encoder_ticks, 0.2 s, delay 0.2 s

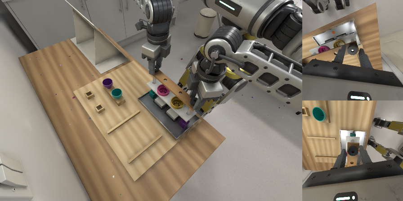R joints 94 11 -86 93 -86 94 -38, 407 20 1003, 0 1 -100, -87 -49 0, 40. L joints 92 58 -83 122 96 -97 44, 364 215 1006, 0 0 -100, 35 94 0, 40. Torso joints 414. Base. Camera 627 380 1398, -28 -49 -83, -89 46 3
3113,2178,1069,3102,1068,3120,1619,40,3099,2709,1103,3441,3139,945,2549,40,414,0,0,2048

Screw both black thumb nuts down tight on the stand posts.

3102,2176,1079,3099,1059,3130,1031,40,3111,2710,1088,3441,3141,952,3131,40,415,0,0,2048
